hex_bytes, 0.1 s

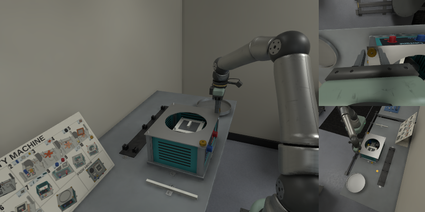R 273 481 914, 0 100 0, -39 0 -92, 38. Base. Camera 671, -2 44 90, 100 5 0

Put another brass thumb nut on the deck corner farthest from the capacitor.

8008007C6800800800A72800800800
